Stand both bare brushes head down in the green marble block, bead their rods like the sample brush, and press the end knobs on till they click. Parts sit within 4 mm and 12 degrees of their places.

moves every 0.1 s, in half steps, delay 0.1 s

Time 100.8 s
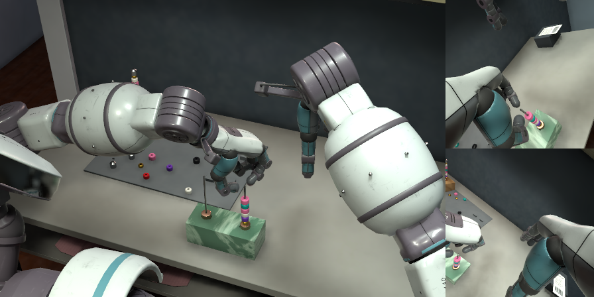C537 R539690501500600499527501596119t521486652i530630654m506630655e580699393 L504721515501600501417502444008t524462633i526422635m508446592e379706542

L438490580500504500500
L435512585
L438536580498504501500
L444552573500504500500
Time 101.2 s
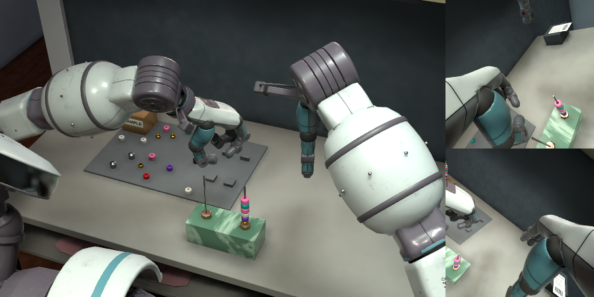C537 R539690501500600499527501596119t521486652i530630654m506630655e580698393 L492720531501600501416502446008t524462633i526422635m508446592e362709543

L449566566500504500500
L452576563500504500500e428542488
L456582557500504500500e434542486
L459584554500504500500e439544484
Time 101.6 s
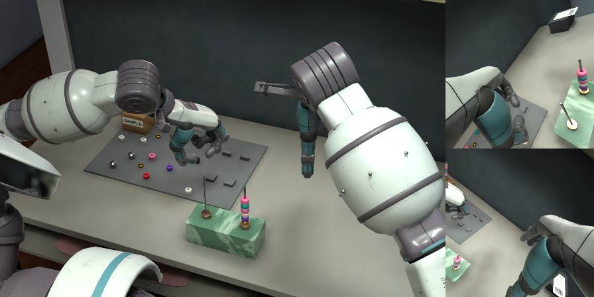C537 R539690501500600499527501596119t521486652i530630654m506630655e580699393 L481734545501600501414501449008t524462633i526422635m508446593e347718541

L463590546500504500500e449546482
L469592541e455546480
L479582528e469540482
L488562513
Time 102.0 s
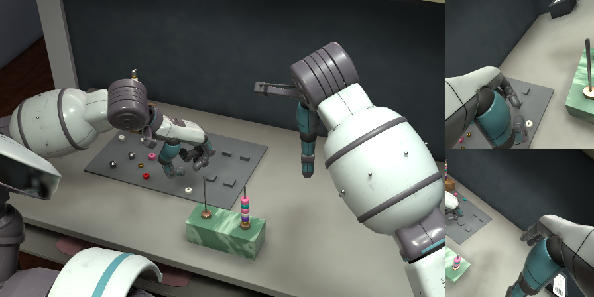C537 R539690501500600499527501596119t521486652i530630654m506630655e580699393 L474752555501600501413501451008t524462633i526422635m508446593e338727537

L495538504
hold
hold
hold
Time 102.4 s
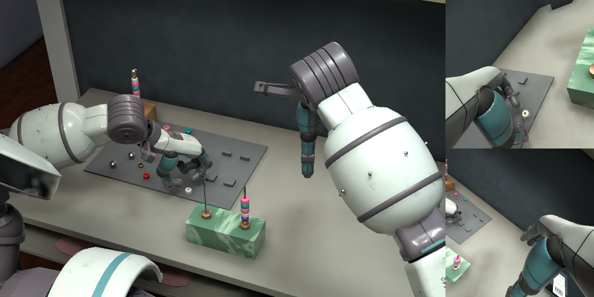C537 R539690501500600499527501596119t521486652i530630654m506630655e580699393 L473759556501600501413501451008t524462633i526422635m508446593e337730536

L502502499
L503508497
L504514494
L504520494500502500500
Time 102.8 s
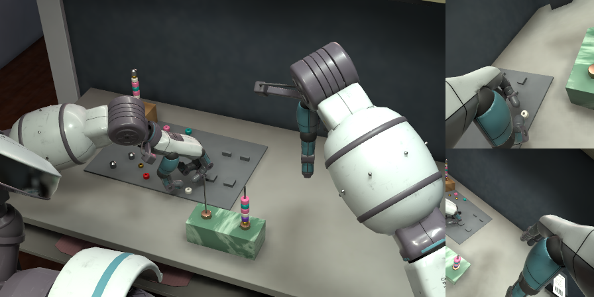C537 R539690501500600499527501596119t521486652i530630654m506630655e580699393 L474761555501600501413501451008t524462633i526422635m508446593e337731536

L503524497
L501522497
L499516498
L500508500
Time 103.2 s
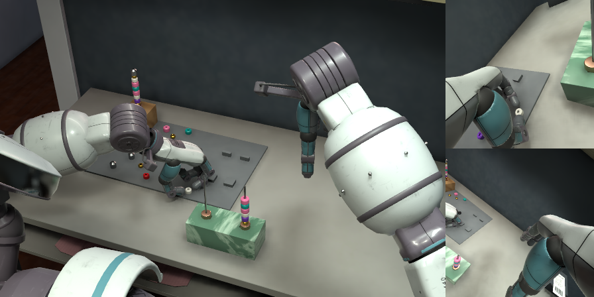C537 R539690501500600499527501596119t521486652i530630654m506630655e580699393 L474765554501600501413501451008t524462633i526422635m508446593e337733535

hold
Lt500499500i500501500
Lt500495500i500504501
L500502500
Li500505500
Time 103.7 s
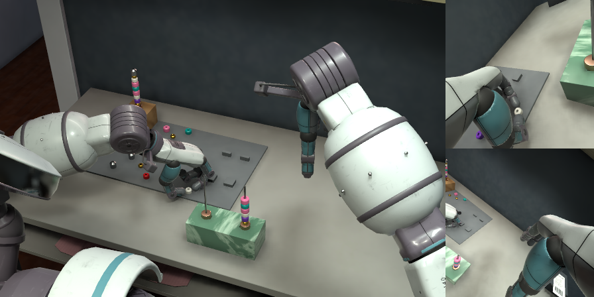C537 R539690501500600499527501596119t521486652i530630654m506630655e580699393 L474765555501600501413502451003t524459633i526425635m508446593e337733535

Lt500502500i500501500
Lt500500499i500502499m500500499
Lt501498498m500501496
hold
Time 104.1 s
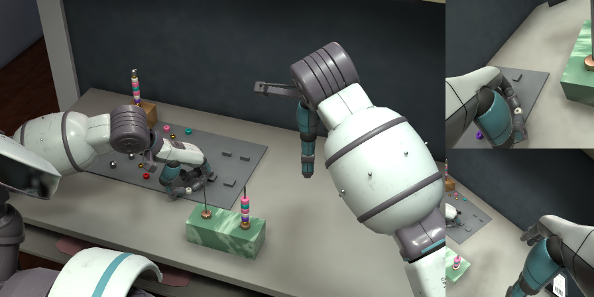C537 R539690501500600499527501596119t521486652i530630654m506630655e580699393 L474765554501600501413502451002t524459633i527426635m508446591e337733535

Lt501497499i501503499m500500496
Lm500500496
Lm500500496
L500498500m500500496
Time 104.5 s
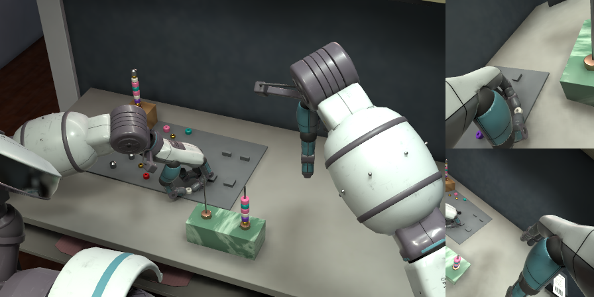C537 R539690501500600499527501596119t521486652i530630654m506630655e580699393 L474765554501600501413501451001t524458632i527427635m509447586e337733535

L502480499m500500497
L503460497t500497499m500499497
L510444492e514468514
L518436486500498500500
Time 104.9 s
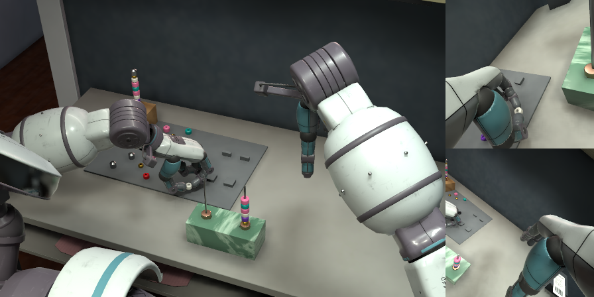C537 R539690501500600499527501596119t521486652i530630654m506630655e580699393 L475758554501600501413501451001t524458633i527427635m509446582e339730536

L537428474
L550428460500496500500
L560426451
L562426451501496502500e577454518
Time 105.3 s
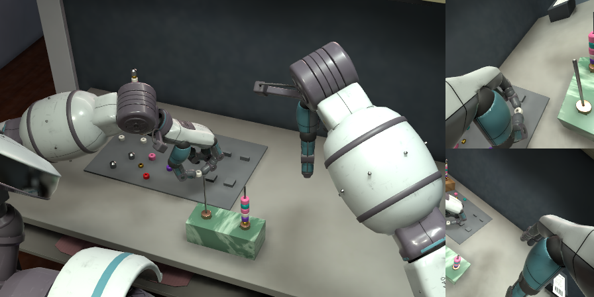C537 R539691501500600499527501596119t521486652i530630654m506630655e580699393 L484743546502600501414502449001t524458633i527427635m509446582e350723540

L562426451e578450516
L561426449500496500500e580452510
L560430447500496500500e580456506
L558432441500496500500e580454504
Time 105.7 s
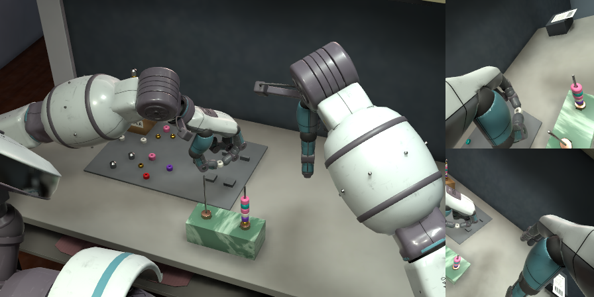C537 R539690501500600499527501596119t521486652i530630654m506630655e580699393 L497728535501600501415501447001t524458633i527427635m509446582e367713542

L555438434500496500500e578456500
L548446426e572462496
L530468421500498500500e556476494
L514492423500496500500e538492493
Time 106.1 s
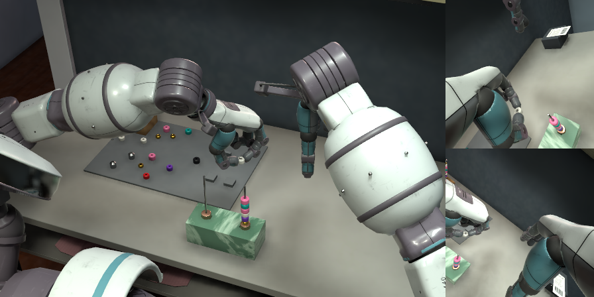C537 R539690501500600499527501596119t521486652i530630654m506630655e580699393 L506717520501600501416501445001t524458633i527427635m509446582e382706541

L504512442e522506495
L502522462e511512495
L501520482e504512498
hold
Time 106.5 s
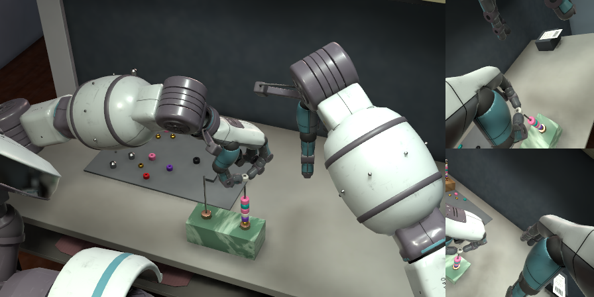C537 R539690501500600499527501596119t521486652i530630654m506630655e580699393 L507720511501600501417502444001t524458633i527427635m509446582e385707540

hold
hold
L498508501
L498514501
L498516501
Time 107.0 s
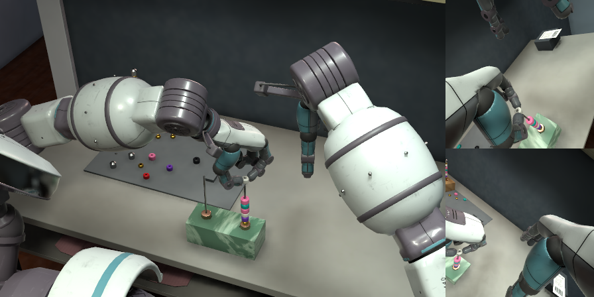C537 R539690501500600499527501596119t521486652i530630654m506630655e580699393 L507721511501600501417501444001t524458633i527427635m509446582e385708540

L500514500
L500516500t502497499m500499499
L502518499
L500522500
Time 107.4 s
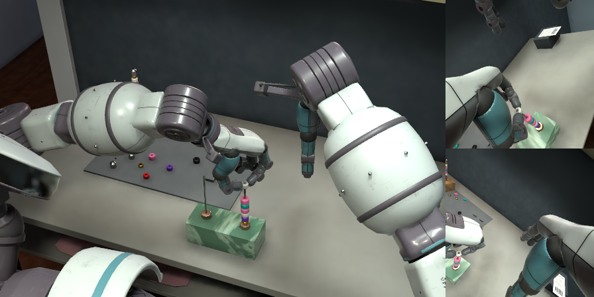C537 R539690501500600499527501596119t521486652i530630654m506630655e580699393 L506725511501600501417501444002t524458633i527427635m509445581e384710540

L500526500t501498500
L500524500t500499500i500501500
L500518500t499500500i500499500
L500510500t500501500
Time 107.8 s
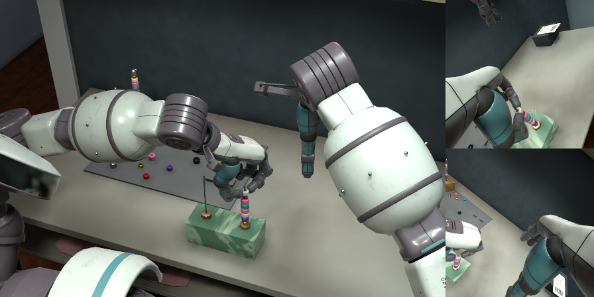C537 R539690501500600499527501596119t521486652i530630654m506630655e580699393 L507730511501600501417501444002t525459633i527427635m509445581e383713540

Li500499500
Lt500502500i500499500
Lt500504500i500497500
Lt500503499
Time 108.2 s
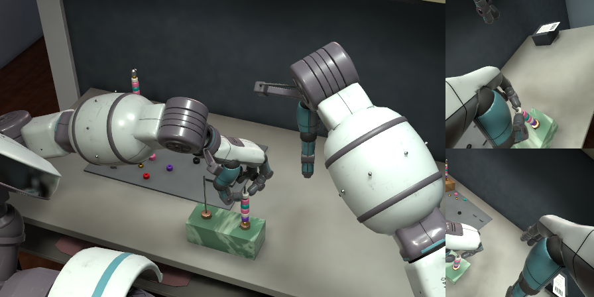C537 R539690501500600499527501596119t521486652i530630654m506630655e580699393 L507730511501600501417501444005t525460633i527425635m509445581e383714540

Lt500499500i500499500m500501505
L500484500t499498500i499500500m500500507
L499460503m500500508e504472505
L494450518500498500500m500500507e496468506
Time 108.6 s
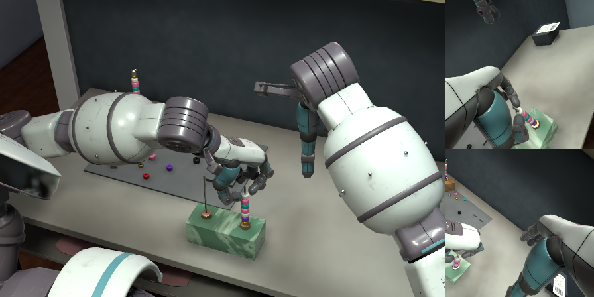C537 R539691501500600499527501596119t521486652i530630654m506630655e580699393 L507728511501600501417501444006t524461633i527423635m509445586e383711540

L489456541500496500500e485474506
L481478569500492500500e471484508
L473506593500488500500m500500501e454502508
L470526605500488500500m500500501e448514506
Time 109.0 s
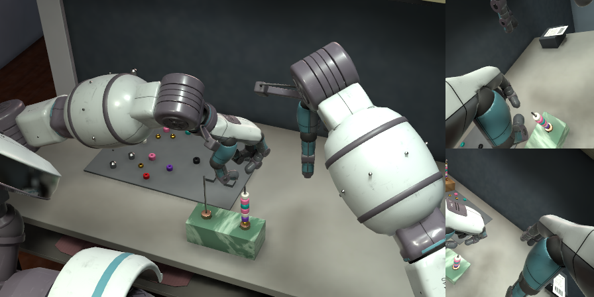C537 R539691501500600499527501596119t521486652i530630654m506630655e580699393 L504721522501600502420501441006t524460633i526423635m509446592e378708542

L469532608499488498500e450516503
L468532606499488498500
L466530607500486500500
L463532604502486499500
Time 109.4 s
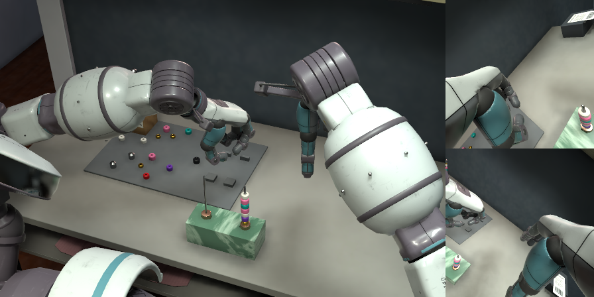C537 R539690501500600499527501596119t521486652i530630654m506630655e580699393 L498728544501600500425501434005t524460633i526423635m509446592e368712542

L460532603502488499500
L455532601502488499500e454510499
L452530598502486499500e456506499
L447530597502486499500e455508497
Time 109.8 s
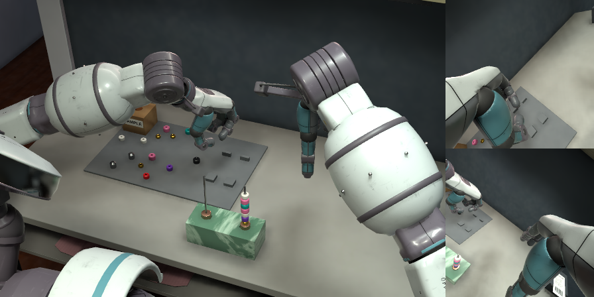C537 R539690501500600499527501596119t521486652i530630654m506630655e580699393 L489734566501600501432501427005t524460633i526423635m509446593e359714542

L444532595500488500500e457512496
L439532594500488500500e457512496
L436532591502486499500e459512495
L435532589502486499500e461510494
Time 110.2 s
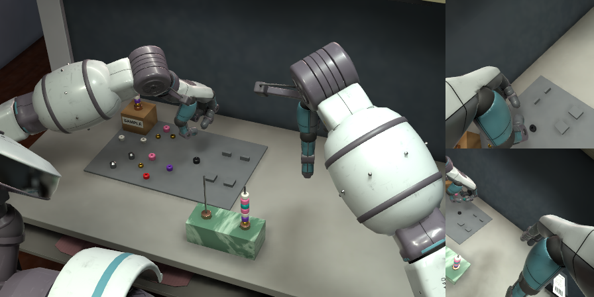C537 R539691501500600499527501596119t521486652i530630654m506630655e580699393 L478741586501600500439501421005t524460633i526423635m509446593e350717541

L436538587502484499500e467512494
L439548583502486499500e472514494
L443556577502490499500
L457558559500494500500
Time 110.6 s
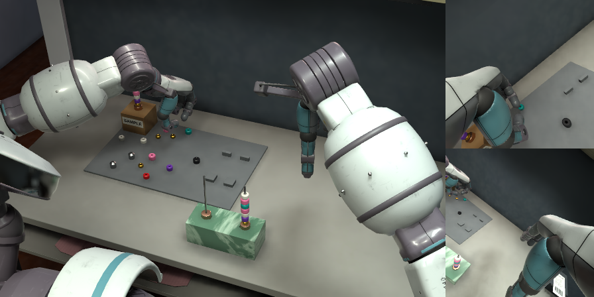C537 R539690501500600499527501596119t521486652i530630654m506630655e580699393 L465750604501600501447501415005t524460633i526423635m509446593e344720540

L476554531
L491538510
hold
L500502500
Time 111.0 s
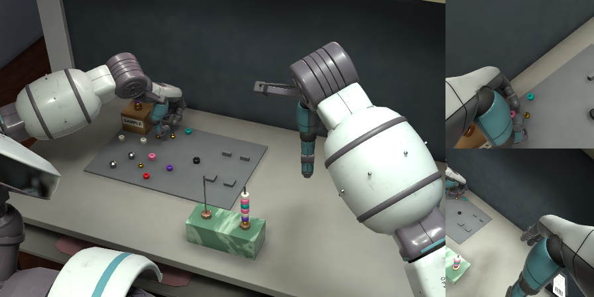C537 R539691501500600499527501596119t521486652i530630654m506630655e580699393 L460759610501600500449501414005t524460633i526423635m509446593e342723539

L500500500
hold
L502506499
L507512497
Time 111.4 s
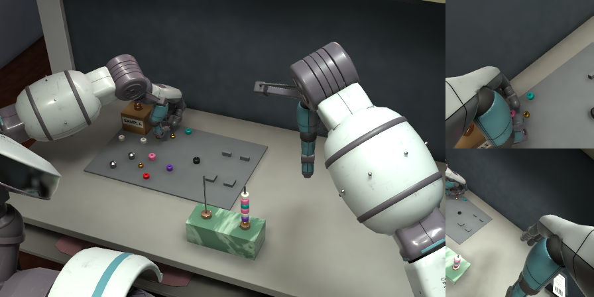C537 R539690501500600499527501596119t521486652i530630654m506630655e580699393 L460759610501600501449501414005t524460633i526423635m509446593e342723539

L508520494
L505524496
L502522499
L501516502
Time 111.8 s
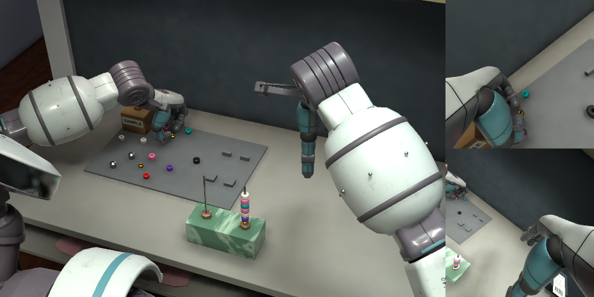C537 R539690501500600499527501596119t521486652i530630654m506630655e580699393 L461764610501600501449501414005t524460633i526423635m509446593e343726538

L500510500
hold
hold
Lt500499500i500501500
L500502500t500496500i500504500
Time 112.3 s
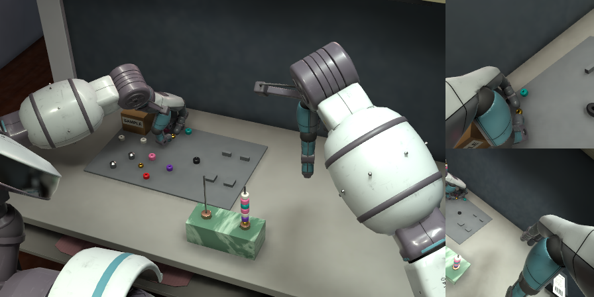C537 R539690501500600499527501596119t521486652i530630654m506630655e580699393 L461765610501600501449501414005t524460633i526423635m509446593e343727538

hold
Lt500496501i500504501
Lt500501501i500501501
Lt500500499i500501499m500500499
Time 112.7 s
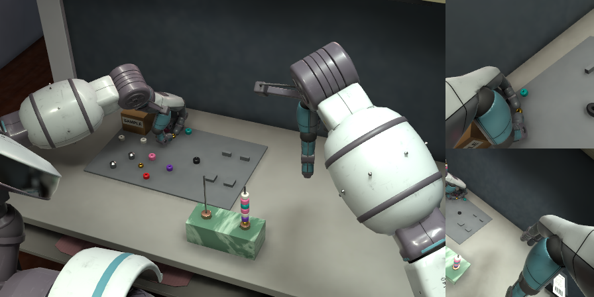C537 R539690501500600499527501596119t521486652i530630654m506630655e580699393 L462765610501600501449501414000t524457634i527427636m509446593e343726538

L500504500t501498498i501502498m500500496
hold
Lt501497499i500503500m500500496
Lm500500496
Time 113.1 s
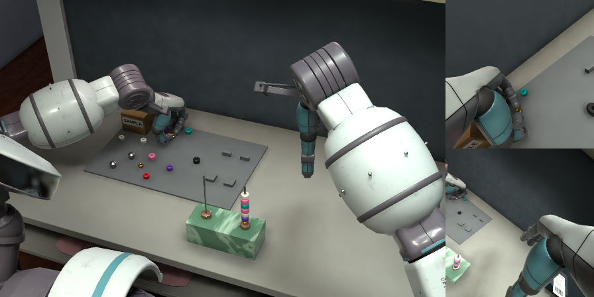C537 R539690501500600499527501596119t521486652i530630654m506630655e580699393 L461765610501600501449501414000t524457632i527427634m509446588e343727538

Lt500499500i500501500m500500496
Lt500498500i500501500m500500496
Lt500497499i500502499
L500498500m500499497
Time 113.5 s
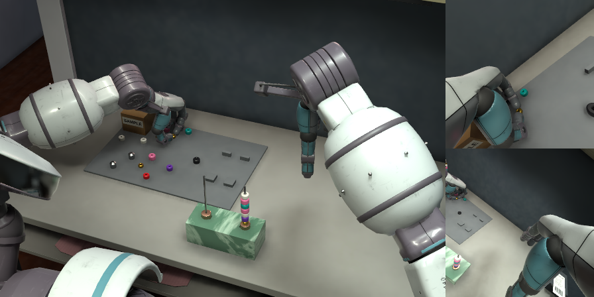C537 R539690501500600499527501596119t521486652i530630654m506630655e580699393 L462765610501600501449501414000t524457633i527428635m509445583e343727538

L502478499t501497499
L504456494e499474507
L509440481502502499500t500499500i500501500m500501501
L517436463501504502500m500501502
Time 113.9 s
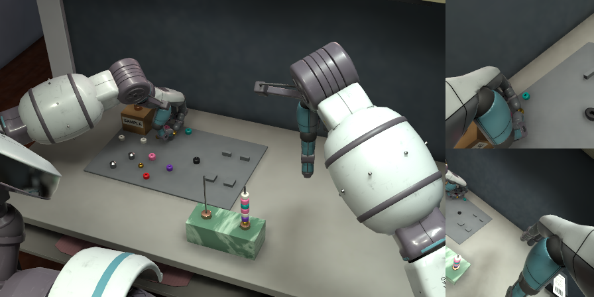C537 R539690501500600499527501596119t521486652i530630654m506630655e580699393 L462758608501600501448502414000t524455633i527428635m509445582e343723539

L530440436500508500500m500501503
L540444419500512500500
L543448411500512500500i500502500e511480506
L544448408498512501500e518476508
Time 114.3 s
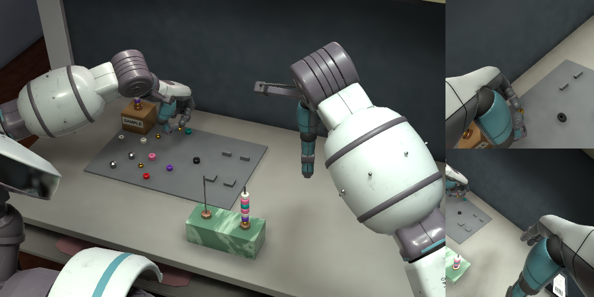C537 R539690501500600499527501596119t521486652i530630654m506630655e580699393 L469746592501600502442502418000t524455633i527428635m509446585e344719540

L544448408498514501500t500498499e525478507
L546450407498514501500i500502499e529480508
L545452406498512501500t501497499i501503499m500500499
L545456406498512501500i501503498m500499498
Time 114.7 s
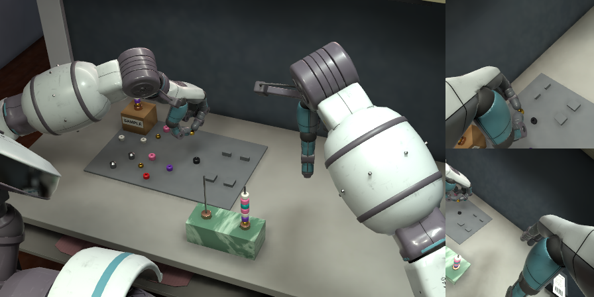C537 R539691501500600499527501596119t521486652i530630654m506630655e580699393 L478736573501600502435502424000t524456633i527429635m509446585e350715542

L547456403498514501500m500499497
L547460403498514501500e544478506
L547464403500512500500t500496499
L547468403500512500500i500503499m500500499
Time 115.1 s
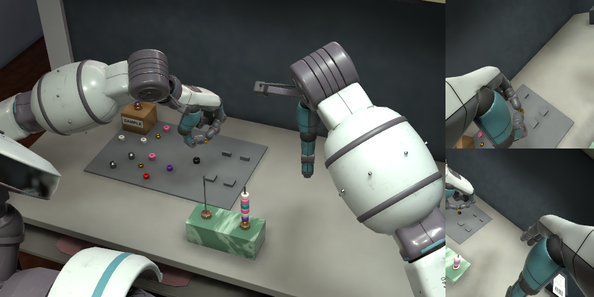C537 R539690501500600499527501596119t521486652i530630654m506630655e580699393 L487727553501600502429502430000t524456633i527429635m509445582e358711543

L548472400498512501500t500497499
L548474400498512501500t500497498e561482501
L548476400498514501500m500500501e562480498
L548478400500514500500e563482496
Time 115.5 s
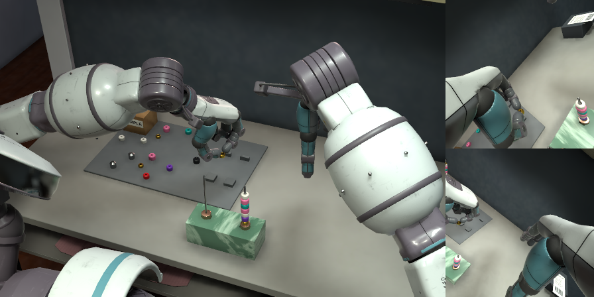C537 R539691501500600499527501596119t521486652i530630654m506630655e580699393 L497721532501600502422502437000t524455633i527429635m509445581e371708543

L548482400500514500500e564486493
L543490409498512501500t500498499i500502499m500500502
L531500433498508501500
L520508459m500501502
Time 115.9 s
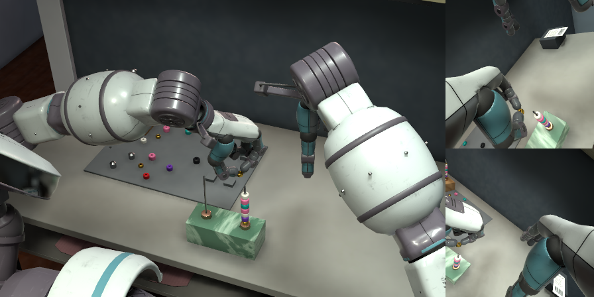C537 R539690501500600499527501596119t521486652i530630654m506630655e580699393 L505719513501600502418502443000t524455633i527429635m509445583e383706541

L508508484
hold
hold
hold
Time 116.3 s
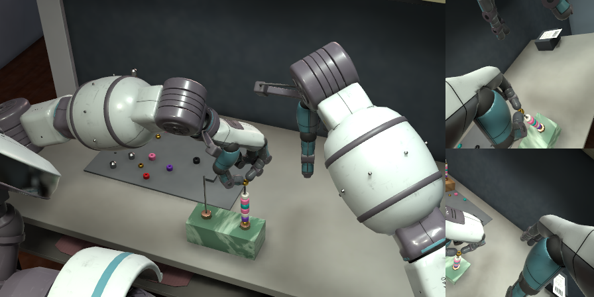C537 R539690501500600499527501596119t521486652i530630654m506630655e580699393 L506720511501600501417501444000t524455633i527429635m509446584e385707540

L501506502
L500510504
L499514503
L500514500
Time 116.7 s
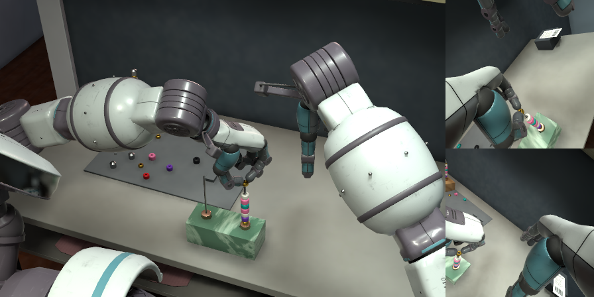C537 R539690501500600499527501596119t521486652i530630654m506630655e580699393 L506722512501600501417501444000t524455633i527429635m509446584e384708540

L500516500
L500516500m500500501
L500516500t500499500i500501500m500500501
L500514500t500501500i500499500m500500499
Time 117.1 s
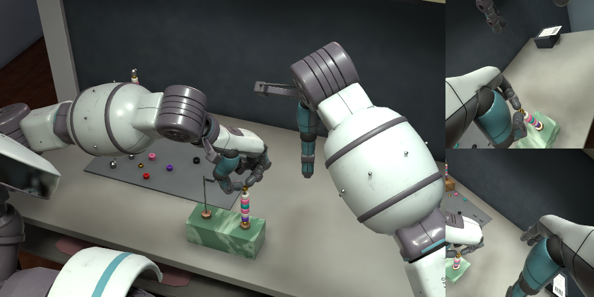C537 R539690501500600499527501596119t521486652i530630654m506630655e580699393 L506725512501600501417501444000t524455633i527429636m509446585e383710540

L500510500m500500499
Lt500502500i500498500
Lt500504500i499496500m500500504
Lt500505500i499494500m500500506
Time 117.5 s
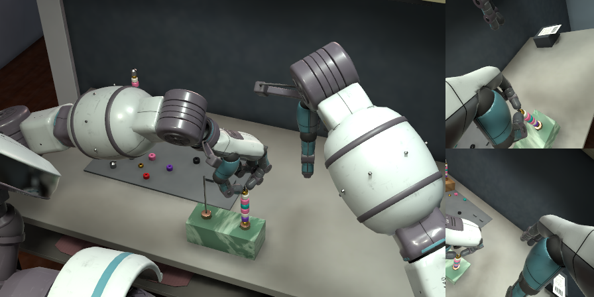C537 R539690501500600499527501596119t521486652i530630654m506630655e580699393 L506726512501600501417501444001t524458633i527426636m509446585e383711540

Lm500500507
hold
Lt500499500i500501500m500500503
L498486501t500499500i500501500
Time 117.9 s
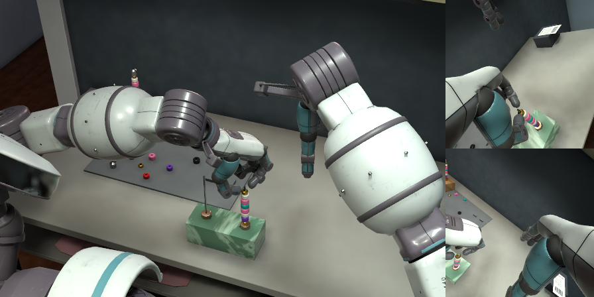C537 R539690501500600499527501596119t521486652i530630654m506630655e580699393 L506726512501600501417501444006t524461633i526422636m509446592e383711540

L497466503t501500500
L484454519500504500500t500501500e482472509
L464460539500512500500e455478512
L443476560500516500500e423496512
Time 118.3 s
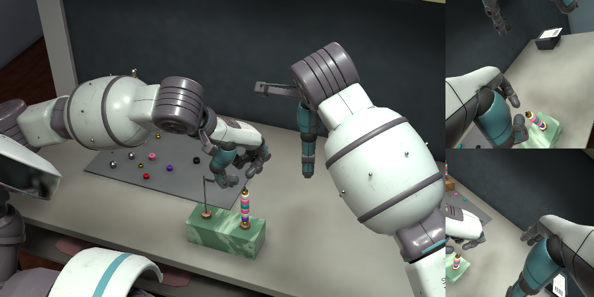C537 R539691501500600499527501596119t521486652i530630654m506630655e580699393 L503719515501600501415501447006t524461633i526423636m509446593e379707542

L430494576500518500500e406512508
L426512582500518500500e400524504
L427524580499516498500e400532498
L429532579497520499500e404532494
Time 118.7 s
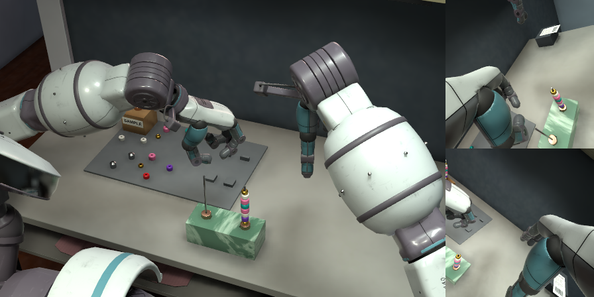C537 R539690501500600499527501596119t521486652i530630654m506630655e580699393 L488720532502600502409502458006t524461633i526423636m509446593e359711543

L428538577498526501500
L430542576500528500500
L430544576500526500500
L432544576500524500500
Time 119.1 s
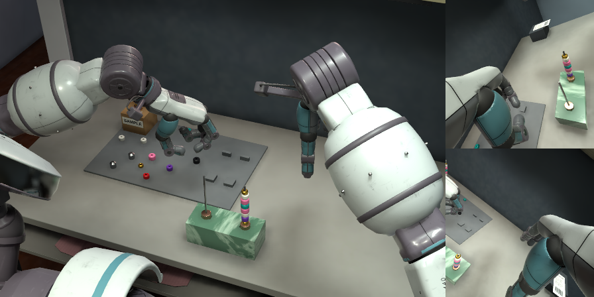C537 R539690501500600499527501596119t521486652i530630654m506630655e580699393 L474729548502600501403502476006t524461633i526423636m509446593e342718540

L432546576500522500500
L433548573498522501500
L433550573498524501500e454518482
L435554572500528500500e463516485
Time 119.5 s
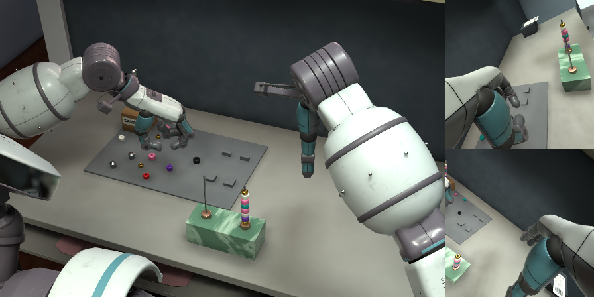C537 R539690501500600499527501596119t521486652i530630654m506630655e580699393 L460738563502600500400502493006t524461633i526423636m509446593e330723537

L435556572500530500500
L439562568501524502500
L443566562501514502500
L458566545
